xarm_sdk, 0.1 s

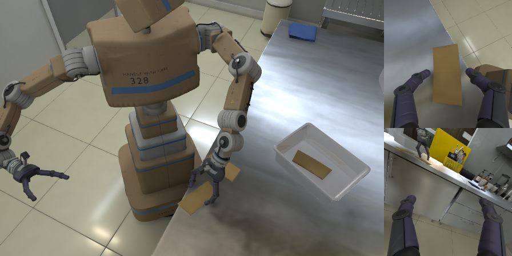R 370 -480 833, 73 68 -7, 64 -65 42, 126, tips 0 -74 146, 0 74 147. L 569 25 830, 18 -51 -84, -94 -34 1, 72, tips 0 44 146, 0 -44 146. Camera 1054 -179 1809, -61 22 -76, 33 94 1
right.set_servo_cartesian([370.4, -480.0, 833.2, 99.5, -64.7, 124.1])
right.set_gripper_position(850)
right.move_thumb(0.0, -74.4, 146.1)
right.move_index(0.0, 73.6, 146.7)
left.set_servo_cartesian([568.9, 24.6, 829.7, 179.6, -32.6, -69.7])
left.set_gripper_position(484)
left.move_thumb(0.0, 44.3, 145.7)
left.move_index(0.0, -44.1, 146.4)

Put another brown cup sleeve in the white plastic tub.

right.set_servo_cartesian([370.5, -480.1, 833.4, 99.4, -64.6, 124.2])
left.set_servo_cartesian([569.7, 24.8, 827.3, 179.7, -32.8, -69.6])
left.set_gripper_position(486)
left.move_thumb(0.0, 44.4, 145.7)
left.move_index(0.0, -44.4, 146.4)
